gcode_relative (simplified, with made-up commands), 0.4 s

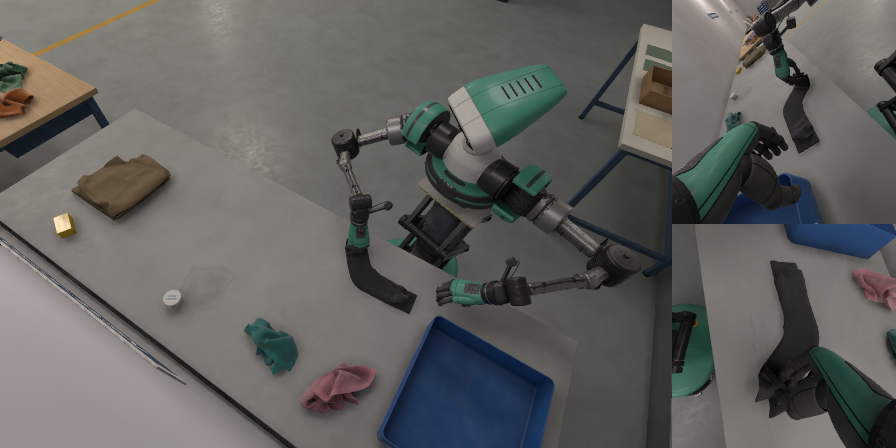R 427 -116 56, -22 -37 -90, 46 78 -43, 2, tips 16 41 122, 21 58 124, 4 59 124, -13 55 122, -28 57 110. L 408 273 173, 1 0 -100, -39 92 0, 52, tips 15 -13 124, 21 -81 125, 4 -81 125, -13 -81 121, -27 -83 109. Base. Camera 991 308 1161, -41 -40 -82, -75 66 5

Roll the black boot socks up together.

T1 G91 G1 X2.7 Y4.6 Z-1.5 A-2.0 B1.0 C0.0 S0.0
T1 M100 (thumb) -0.1 1.4 0.0
T1 M100 (index) -0.6 -1.2 -0.1
T1 M100 (middle) -0.1 -1.2 0.8
T1 M100 (ring) 0.0 -0.9 0.0
T1 M100 (little) 0.0 -0.9 0.0
T2 G91 G1 X0.0 Y0.0 Z0.0 A0.0 B0.0 C0.0 S52.1
